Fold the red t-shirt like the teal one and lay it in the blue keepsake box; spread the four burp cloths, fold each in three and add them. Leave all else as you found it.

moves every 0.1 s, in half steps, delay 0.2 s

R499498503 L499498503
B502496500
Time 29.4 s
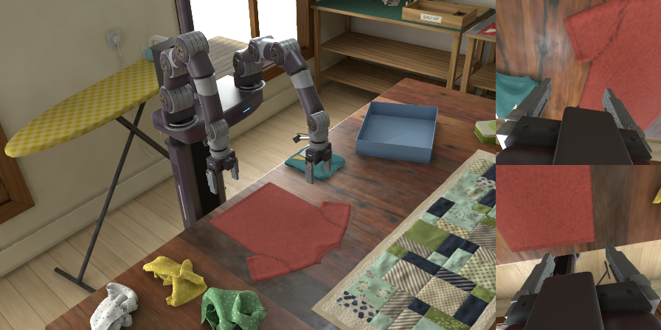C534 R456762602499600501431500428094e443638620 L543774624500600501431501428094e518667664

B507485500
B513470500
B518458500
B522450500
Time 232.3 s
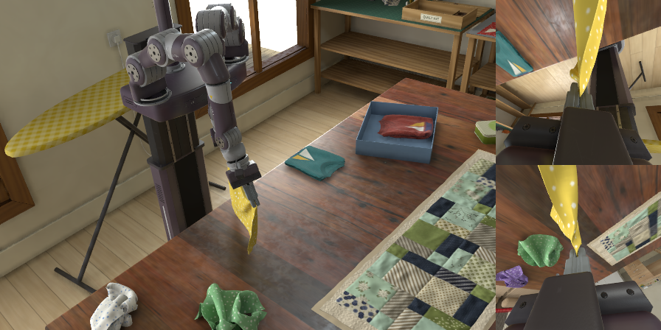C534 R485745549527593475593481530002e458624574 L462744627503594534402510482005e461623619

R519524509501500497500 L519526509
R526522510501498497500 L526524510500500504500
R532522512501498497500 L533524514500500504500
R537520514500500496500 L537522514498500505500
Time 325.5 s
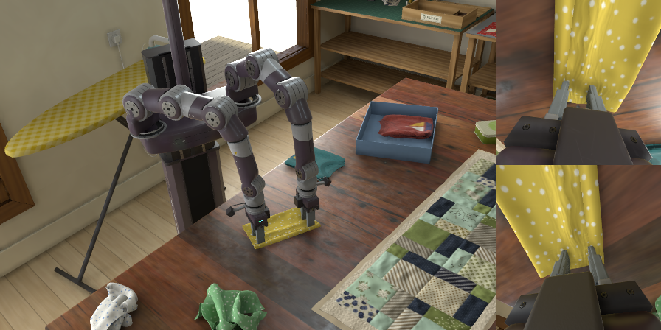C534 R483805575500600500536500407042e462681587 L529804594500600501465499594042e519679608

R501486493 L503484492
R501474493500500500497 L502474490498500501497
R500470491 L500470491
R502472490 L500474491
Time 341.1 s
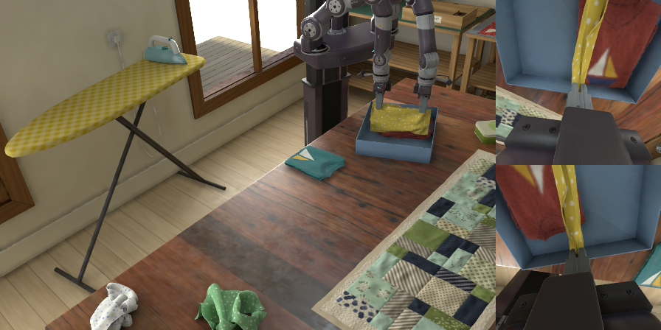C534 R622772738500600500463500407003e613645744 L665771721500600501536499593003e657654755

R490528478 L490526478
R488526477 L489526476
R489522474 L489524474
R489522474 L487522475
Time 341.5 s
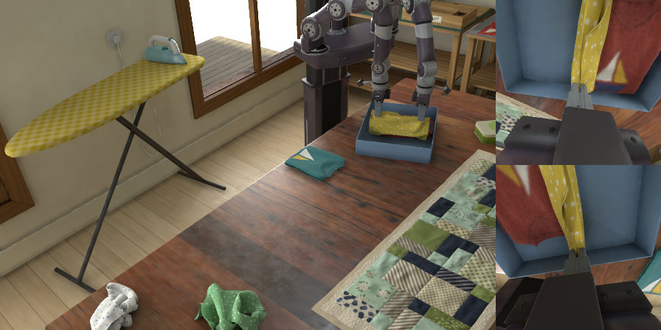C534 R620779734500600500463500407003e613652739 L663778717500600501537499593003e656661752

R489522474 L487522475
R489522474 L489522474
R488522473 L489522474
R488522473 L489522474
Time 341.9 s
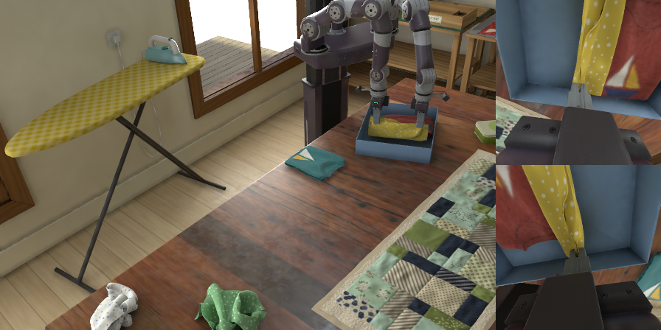C534 R617784728500600500463500407003e611657733 L661783711500600501537499593003e654668749

R488522473 L489522474
R490520472 L487522475
R490520472 L488522473
R490520472 L488522473
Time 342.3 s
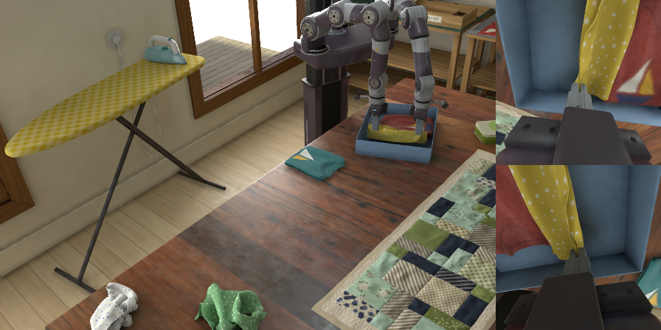C534 R615789722500600500463500407003e609662728 L659788705500600501537499593003e652675746

R489520474 L489520474
R490518474 L488518477
R489518476 L490518478
R490516478500498500500 L491516480
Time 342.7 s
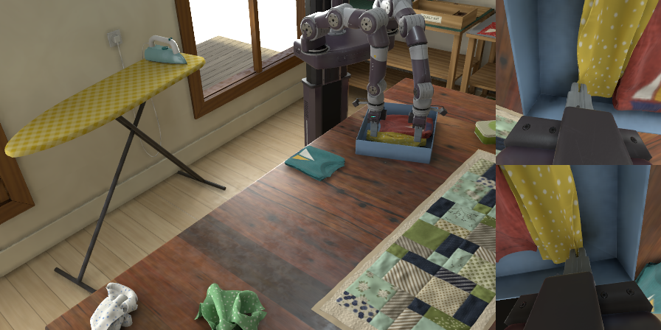C534 R613794716500600500463500407003e606667723 L656793699500600501537499593003e651683744

R491516480 L491516480
R494514481500500500500 L490516483
R494514483 L492516486
R493514485 L494514487
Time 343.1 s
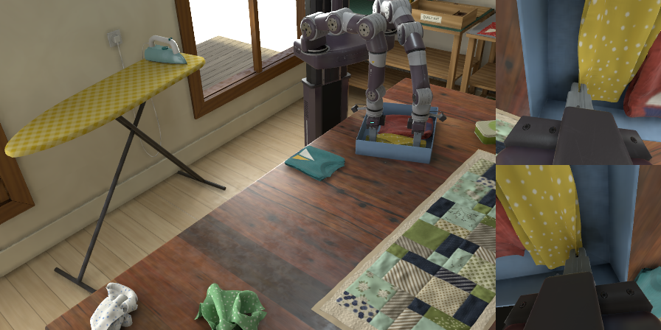C534 R611798712500600500464500407003e605670720 L654796694500600501536499593003e649691744

R495514489 L496514491
R496514491 L495514494
R498514495 L496514495
R498512496 L498512496
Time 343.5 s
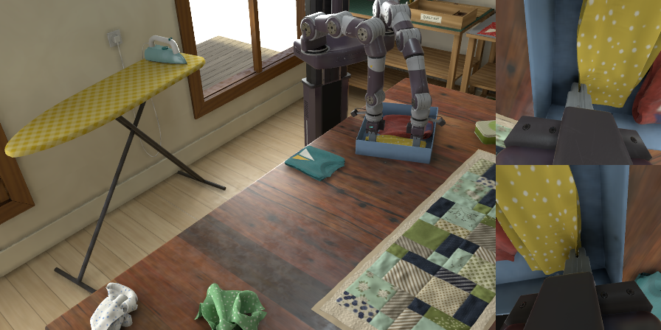C534 R610801709500600500464500407003e603674718 L653800692500600501536499593003e649697744

hold
hold
R499500503
hold
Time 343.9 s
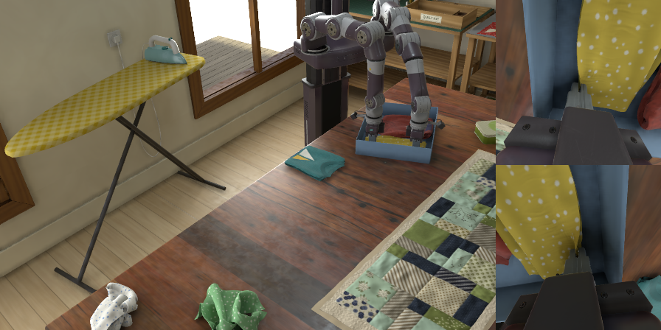C534 R610803708500600500464500407003e603676717 L653802691500600500536500593003e648700744

hold
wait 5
R499500503 L500500504
R499502503500500500507 L500502504500500500510
R499502498 L498500501500500500508
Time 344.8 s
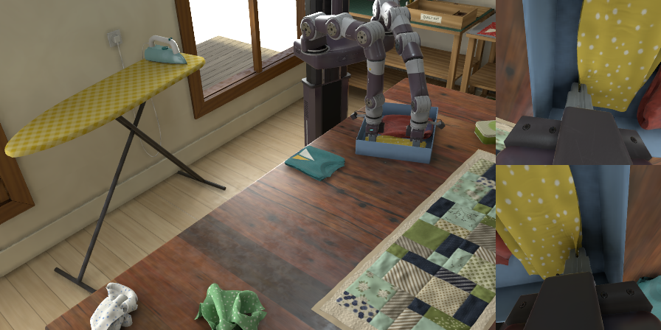C534 R610803708500600500464500407003e603676717 L653802691500600500536500593003e648699744

R498500495500500500510 L498498495498500501510
R496498491 L496498491
R496498491 L495498494500500500500
R497496493 L496496495
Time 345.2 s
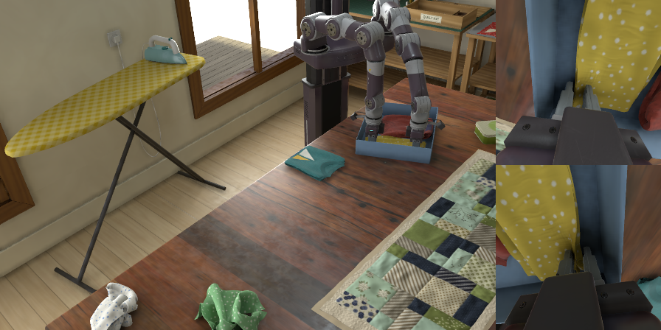C534 R609804707500600500464500407021e602677717 L653802690500600500536500593021e648701744

R497494497 L498494496
R498490501 L499492503
R499486503 L499486503500500500497
R501482502 L499480503500500500497
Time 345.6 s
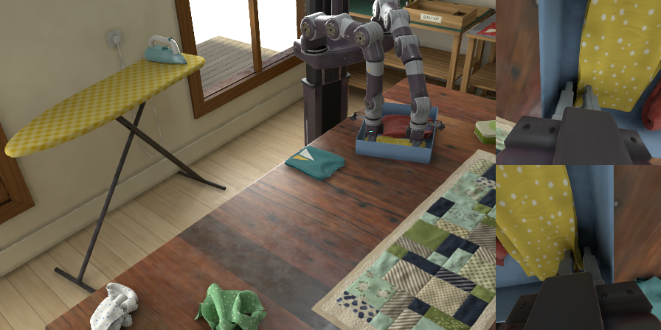C534 R609803706500600500464500407021e601676716 L652801689500600500536500593021e648702744

R499476503 L499474503
R500462504 L500460504
R501452506 L502450505
R501466506 L502464505
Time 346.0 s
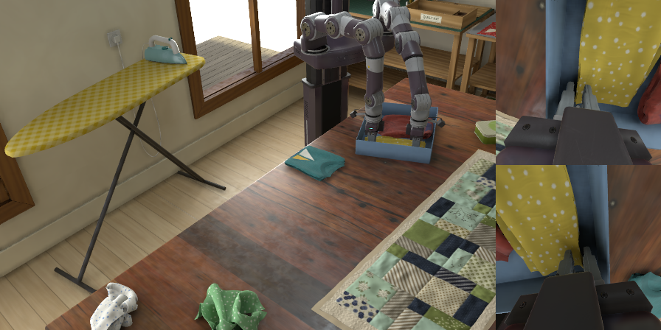C534 R609799706500600500464500407021e601673717 L652797689500600500536500593018e648698743

R500486504 L501486506
hold
hold
R502456504 L501456502500500500503
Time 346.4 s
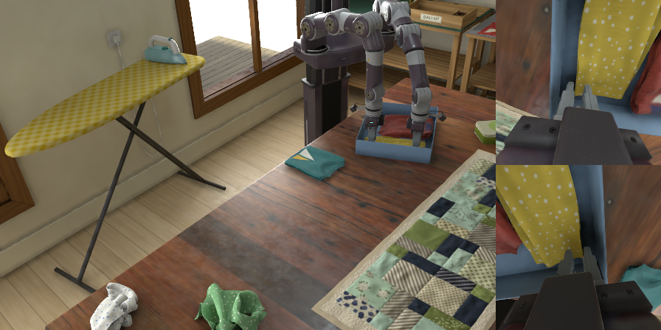C534 R609793706500600500464500407021e601667718 L653792690500600500536500593018e648690743

R503416507 L502414505500500500504
R503406512 L502402510
R502418514500498500504 L503418516500498500500
R501436513500488500500 L505436520500488500500
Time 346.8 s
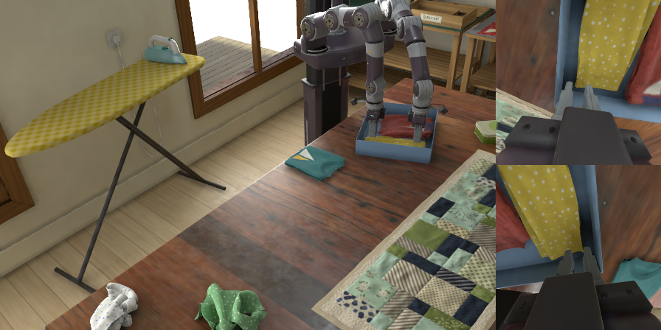C534 R609780707500600500464500407021e599655722 L653779690500600500536500593022e648677744

R501450513500476500500 L505448522501476502505
R499458513501470502500 L507458530503468501500
R499460513501468502505 L506458539502468499503
R498462514500468500500 L507460550500468500500
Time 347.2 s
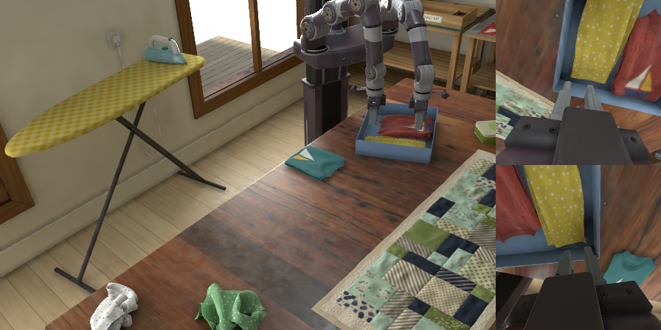C534 R610769709500600500477500403025e597644727 L654768695500600500522500597027e649665747

R496464515500468500503 L506462557500468500500
R496468515500468500500 L505468566503468501500
R496472515500468500500 L506472572503470501505
R494474516500470500500 L508474577500470500500
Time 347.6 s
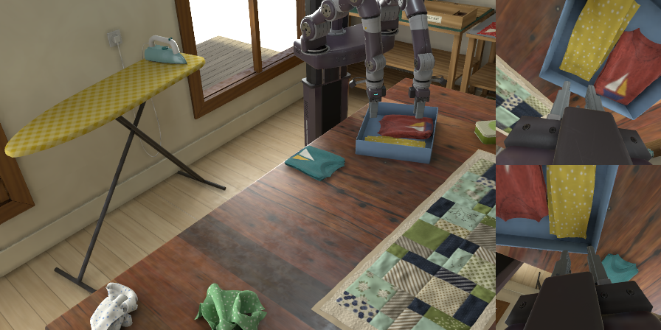C534 R609762712500600500501500400033e595638731 L655760706500600499499501600030e650652753

R493476519500470500505 L510476585500468500500
R493482519500468500500 L509480594502468499500
R491486519499468503500 L507484600503468501505
R490490517499470503500 L508488606503468501500
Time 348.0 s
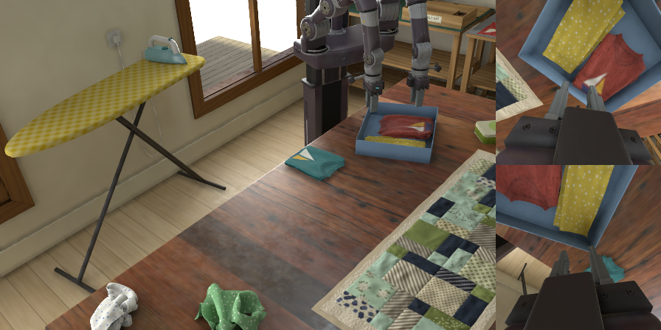C534 R608757715501600500523500403038e593633734 L657756723500600499477501597035e651641762

R490492517500472500500 L509492603502470499500
R494496511500482500500 L507496569502482499500
R496498506500492500503 L502498528
hold
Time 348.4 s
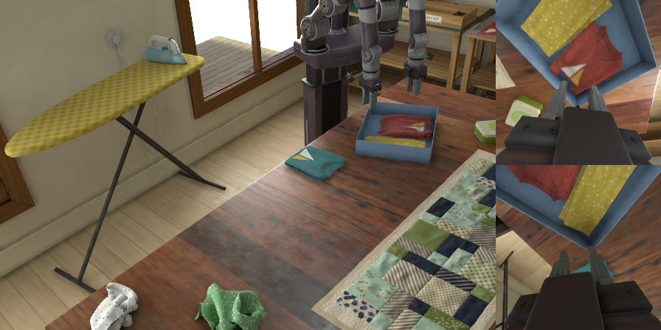C534 R606756718500600500541500409038e593632735 L658754741500600499459501591040e652635770

hold
hold
hold
hold
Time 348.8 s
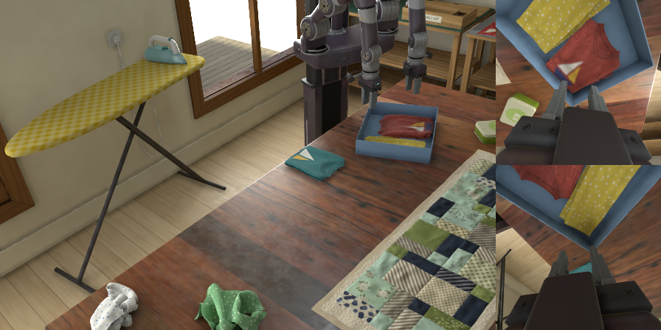C534 R606756718500600500542500409041e592631736 L658754742500600500458500591040e652634771

hold
hold
R499498503
hold
hold
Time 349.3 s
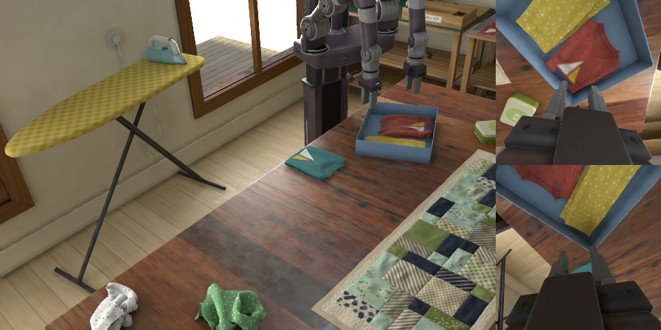C534 R606756718500600500542500409041e592631736 L658754742500600500458500591040e652634771

hold
B500499500
B501496500
B503492500
B505488500
B507484500
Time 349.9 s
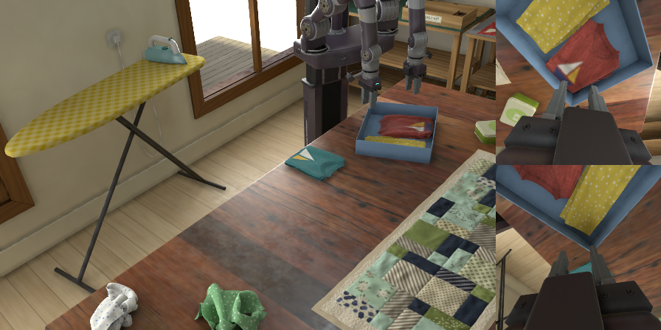C534 R605756718500600500542500409041e591631735 L658754742500600500458500591040e651634770

B508480500
B510475501
B511471501
B513468500
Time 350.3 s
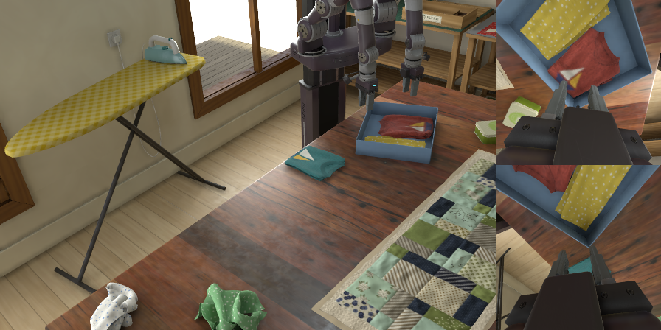C534 R600756712500600500542500409041e585631728 L653754736500600500458500591040e645634763

B514464500
B516460501
B517457501
B519454500
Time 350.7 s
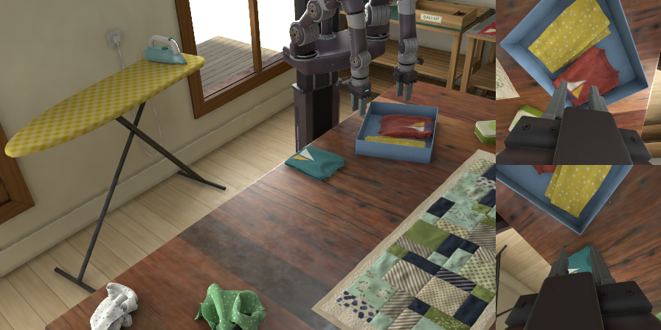C534 R590756701500600500542500409041e574631717 L642754725500600500458500591040e634634752

B520450500
B521447501
B522444501
B523442501
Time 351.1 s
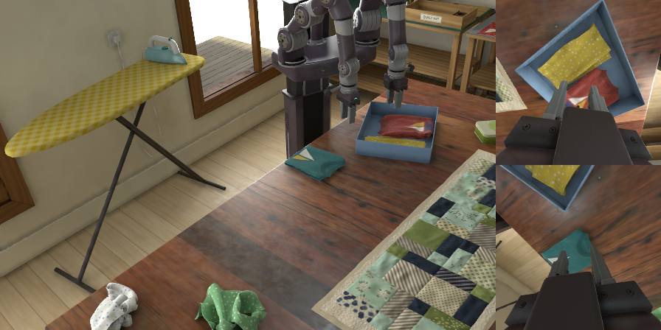C534 R575756686500600500542500409041e559631700 L627754710500600500458500591040e619634736

B524439501
B525437501
B525435500
B526433500
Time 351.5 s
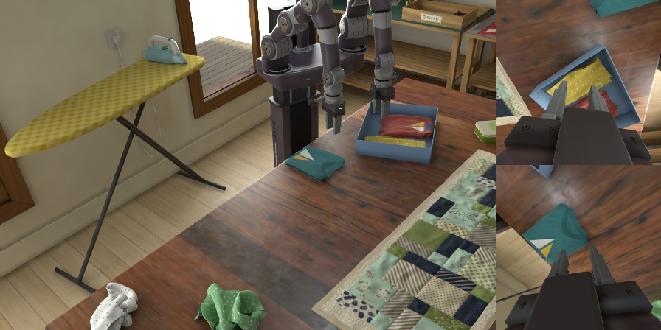C534 R557756666500600500543500410041e541631681 L609754691500600500458500591040e600634716

B527431501
B528430501
B528429501
B529428501
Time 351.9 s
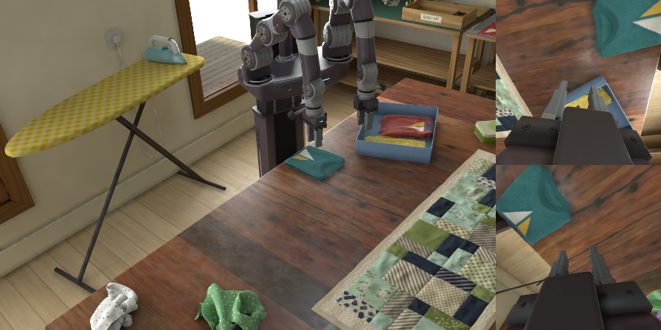C534 R536756644500600500543500410041e520631658 L588754669500600500458500591040e579634694

B529428501
B529426501
B529427501
B529427501
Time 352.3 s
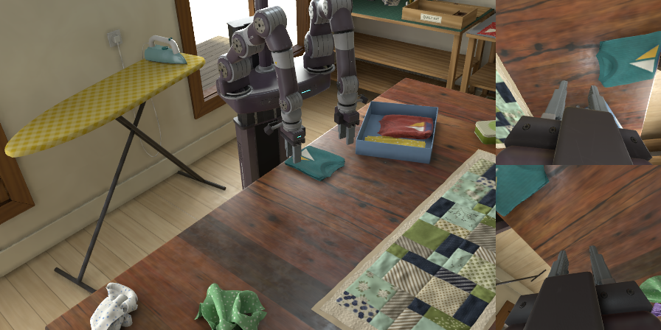C534 R514756620500600500543500410041e498631635 L566754645500600500457500590040e557634671

B529427501
B528428501
B528429501
B528430500
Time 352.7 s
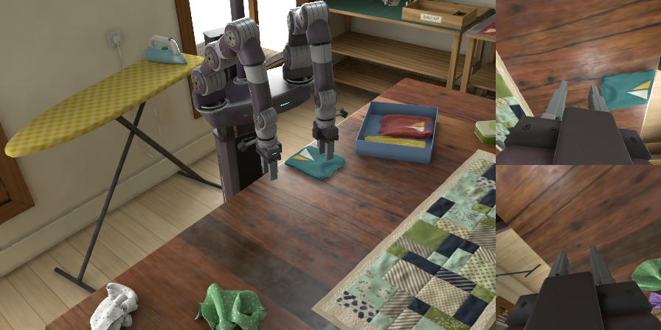C534 R492756596500600500543500410041e475631610 L544754621500600500457500590040e535634647

B527432500
B526433501
B526435501
B525437501
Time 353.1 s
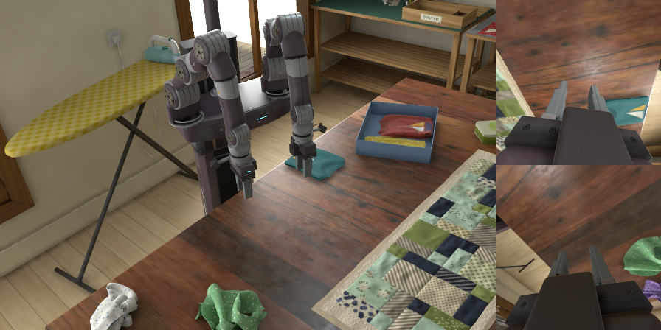C534 R470756573500600500544500410041e454631588 L522754598500600500457500590040e513634624

B524439501
B523441501
B522444500
B521447500
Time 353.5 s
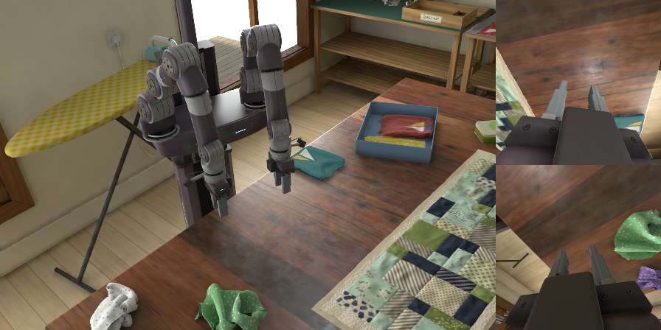C534 R451756553500600500544500410041e435631567 L503754577500600500457500590040e495634604

B520450501
B519453501
B517457500
B516460500
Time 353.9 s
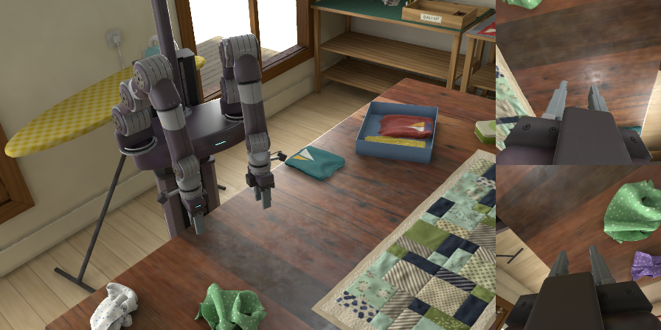C534 R435756535500600500544500410041e420631550 L487754560500600500456500590040e479634587

B514464501
B513467501
B511471500
B510475500
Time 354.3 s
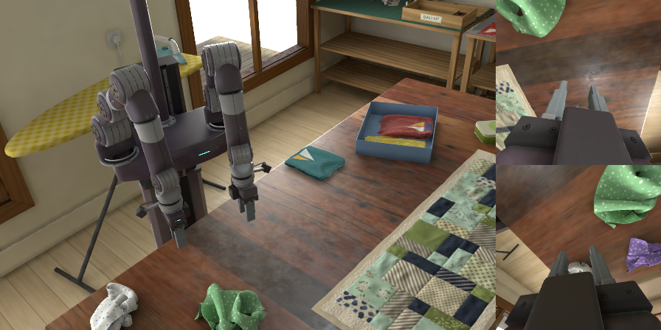C534 R424756522500600500544500410041e409631538 L475754547500600500456500590040e468634575

B508479500
B507483500
B505488500
B503492501
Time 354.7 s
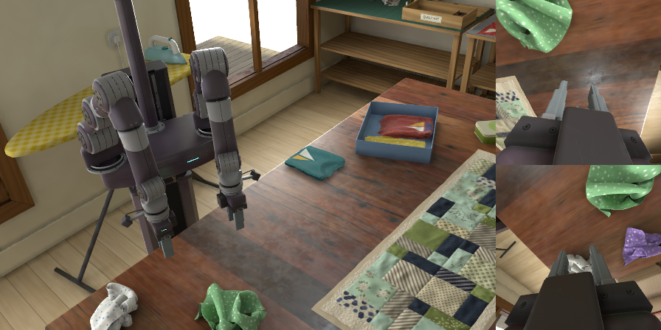C534 R416756514500600500544500410041e402631531 L468754539500600500456500590040e461634567

hold
hold
hold
hold
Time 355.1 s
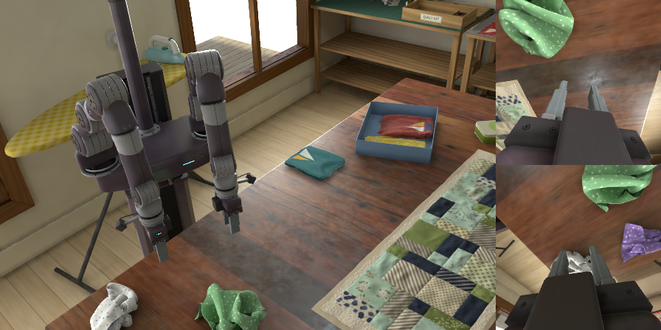C534 R414756512500600500544500410041e400631529 L466754537500600500456500590040e460634566

hold
hold
hold
hold
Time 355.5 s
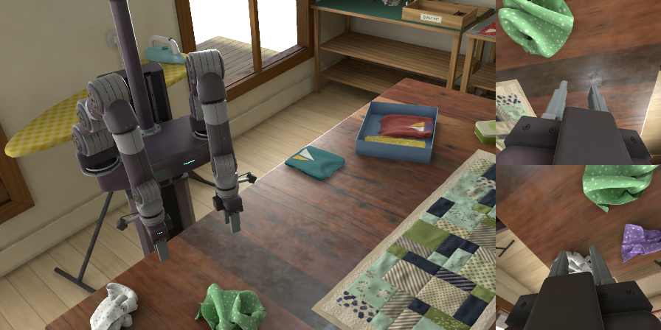C534 R415756512500600500544500410041e401631529 L466754537500600500456500590040e460634566

R519522483500486500500
R536544464500472500497
R544556456500468500500
R542556457497468499500
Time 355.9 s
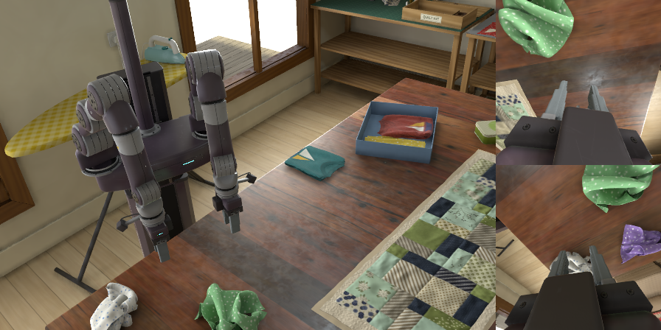C534 R417759510500600500550500413040e404636526 L466754538500600500456500590040e460634566

R536554464497466499500
R534552469497466499500
R530552474499466498500
R528554474499466498500
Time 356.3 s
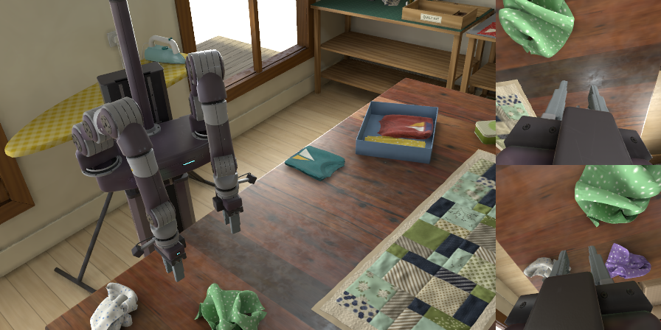C534 R425771501500600500569501428038e410649520 L466754537500600500456500590040e460634566

R524554476497466499500
R520554480498468501500
R516552486498480501500
R515552489499492498500
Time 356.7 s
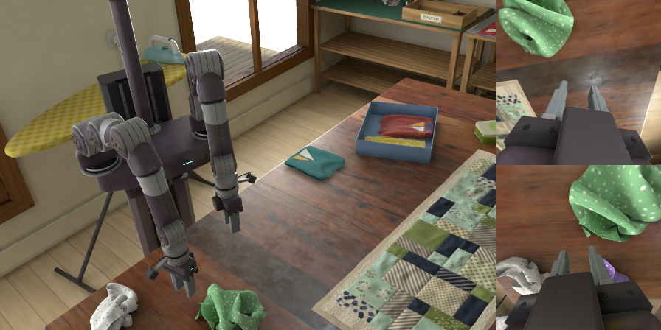C534 R431782496500600500585500447038e413662516 L466754537500600500456500590040e460634566

R512550492
R509548496
R506530499
hold
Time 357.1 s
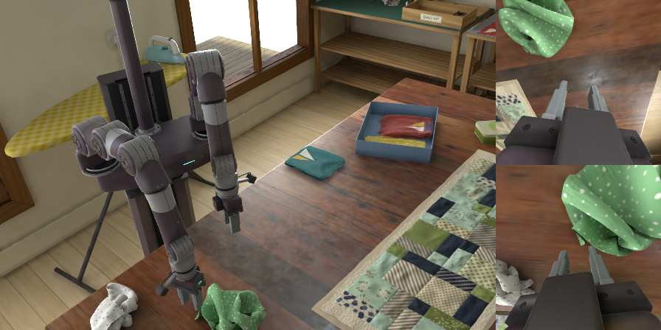C534 R434794494500600501588501452038e415673514 L466754537500600500456500590040e460634566

hold
hold
hold
R498500501500500500496
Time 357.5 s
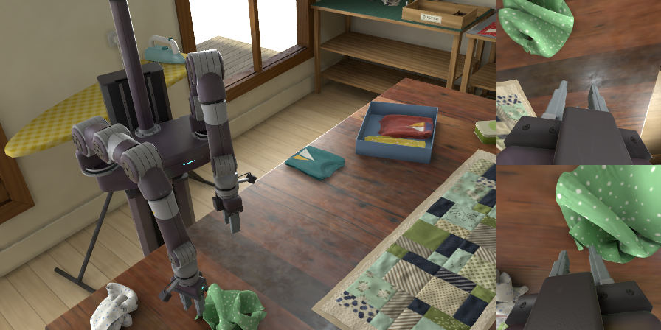C534 R435796493500600500588500452038e416674514 L466754537500600500456500590040e460634566

R499510503
R500522504500500500494
R500526504
R501524502
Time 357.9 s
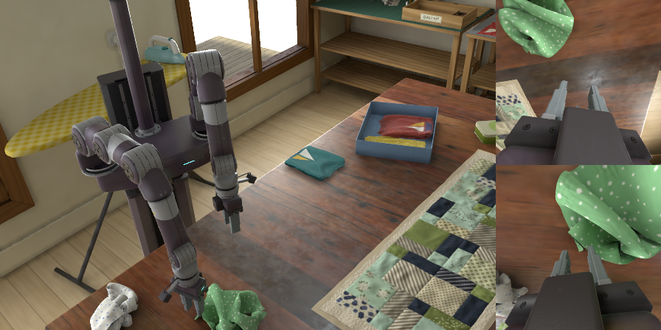C534 R435799494500600500588500452032e416677514 L466754537500600500456500590040e460634566

R499520503
R498518501
R498516501
R500514500
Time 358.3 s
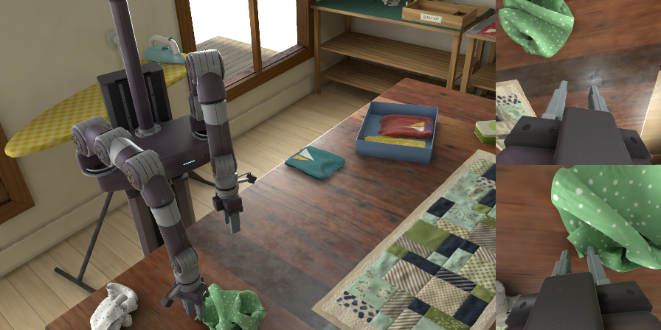C534 R435804494500600501588500452032e416681514 L466754537500600500456500590040e460634566

R499508503
hold
hold
hold
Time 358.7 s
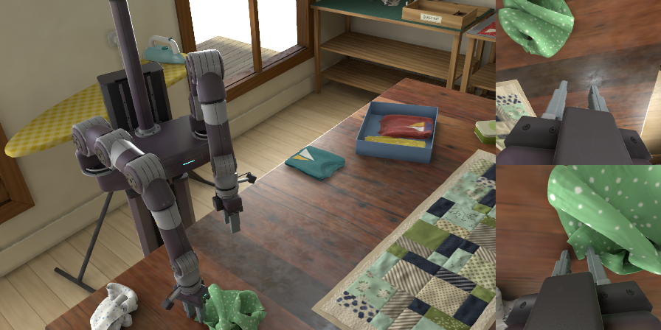C534 R435805494500600500588500452031e416683514 L466754537500600500456500590040e460634566

R499502503498500501494
hold
hold
hold
R496502502501500502495
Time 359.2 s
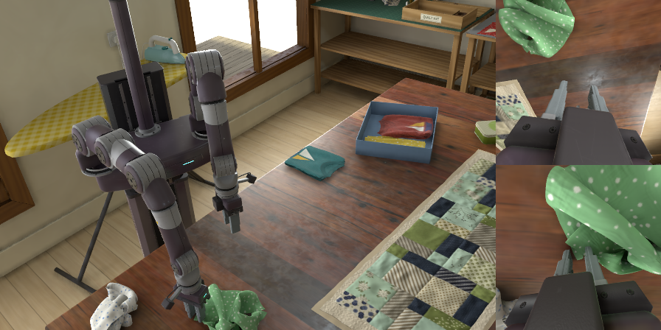C534 R435805494500600499588499452025e417683514 L466754537500600500456500590040e460634566

hold
R497502503500500500495
hold
hold
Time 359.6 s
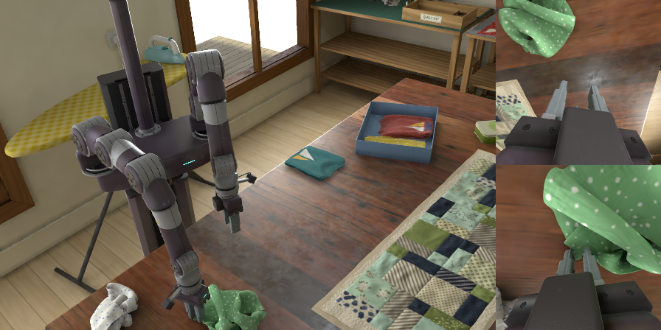C534 R435805494500600500587500452016e417683514 L466754537500600500456500590040e460634566

hold
R497502503501498502496
hold
hold
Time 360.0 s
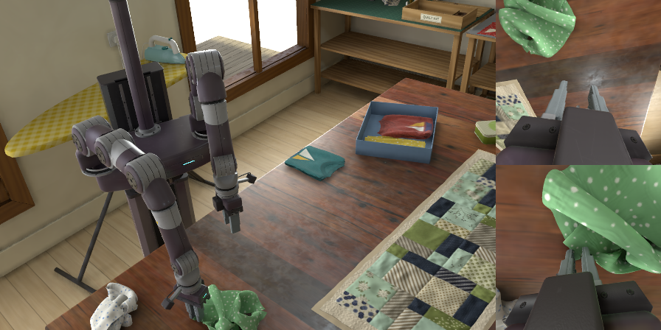C534 R435805494500600499588500452012e417683514 L466754537500600500456500590040e460634566

hold
R497502503500500500494
R497502503500500500494
hold
hold
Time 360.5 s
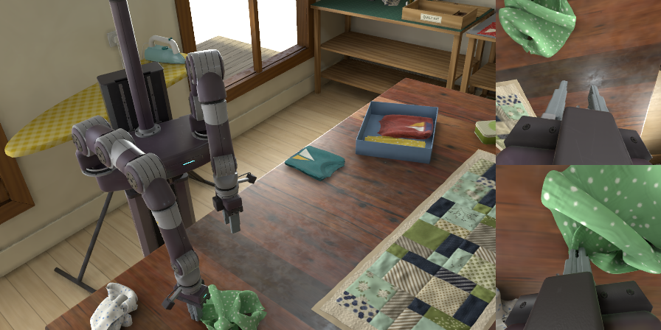C534 R435805494500600500588500452004e417683514 L466754537500600500456500590040e460634566

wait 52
R495490504
R495478504
R498470501500500500495
R500470500
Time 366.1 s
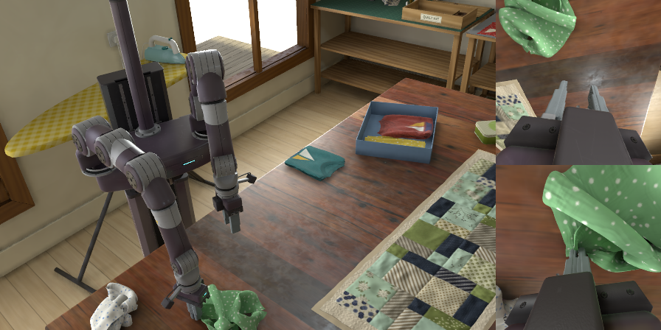C534 R435804494500600500588500452003e417681514 L466754537500600500456500590040e460634566

R499482503
R499492503
hold
hold
